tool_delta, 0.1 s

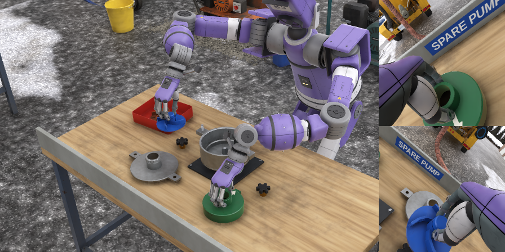R -152 1029 1642, 0 100 0, -62 0 -78, 24, tips 14 27 124, 21 66 126, 4 65 126, -13 57 122. L 20 1147 1305, 0 100 0, 70 0 71, 48, tips 15 -15 124, 21 -79 125, 4 -78 126, -13 -71 121. Base. Camera 1200, -4 55 83, 100 8 0

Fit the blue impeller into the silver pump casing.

R556490483500501483485t502525491i499483495m500490497r500500500 L500501498500500500485t503467491i499520496m501513497r500500500 B500500500
